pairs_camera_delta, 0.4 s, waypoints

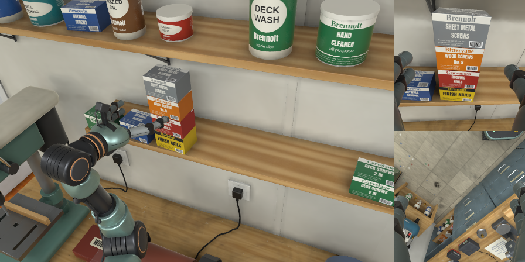R 292 744 82, 8 77 63, -34 -57 75, 126, tips 0 -75 146, 12 74 147, -12 74 147. L -137 -41 849, 49 -45 75, 87 25 -42, 114, tips 0 66 146, 12 -65 147, -12 -65 147. Camera 685, -8 -77 -63

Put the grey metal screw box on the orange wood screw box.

done
